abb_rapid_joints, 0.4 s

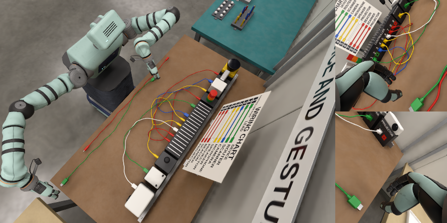R joints 67 118 -60 57 155 -70 -23, 480 -713 97, 0 -11 -99, 100 -2 0, 24, tips 13 21 104, 18 58 105, 4 58 105. L joints 131 65 -76 133 111 -102 114, 474 74 92, 4 9 -99, -96 27 -1, 25, tips 13 -21 105, 18 -58 106, 3 -58 105. Torso joints 70. Base. Camera 850 -405 1025, -17 33 -93, 82 57 6
T_ROB_R: MoveAbsJ [67.3,118.3,-59.7,57.5,154.8,-69.5,-23.2], vmax, fine, tool0;
T_ROB_R: g_MoveTo 24.4;
T_ROB_R: Set_thumb [12.6,20.9,104.1];
T_ROB_R: Set_index [18.0,58.0,105.3];
T_ROB_R: Set_middle [3.8,57.8,105.1];
T_ROB_L: MoveAbsJ [130.6,65.3,-75.7,133.3,110.8,-102.5,113.7], vmax, fine, tool0;
T_ROB_L: g_MoveTo 24.6;
T_ROB_L: Set_thumb [13.0,-20.9,104.7];
T_ROB_L: Set_index [18.2,-58.3,105.9];
T_ROB_L: Set_middle [3.5,-58.0,105.0];
Set_torso [69.9];
Set_base [0.0,0.0,0.0];

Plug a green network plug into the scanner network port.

T_ROB_R: MoveAbsJ [67.3,117.4,-59.4,56.5,154.3,-70.0,-23.1], vmax, fine, tool0;
T_ROB_R: g_MoveTo 24.6;
T_ROB_R: Set_thumb [12.4,20.8,104.1];
T_ROB_R: Set_index [17.8,58.2,105.4];
T_ROB_R: Set_middle [3.7,58.6,105.0];
T_ROB_L: MoveAbsJ [130.4,64.9,-75.9,132.6,110.6,-102.4,113.4], vmax, fine, tool0;
T_ROB_L: g_MoveTo 24.5;
T_ROB_L: Set_thumb [13.4,-20.3,104.7];
T_ROB_L: Set_index [18.1,-58.3,105.5];
T_ROB_L: Set_middle [3.5,-58.6,105.6];
Set_base [-21.3,27.5,0.0];
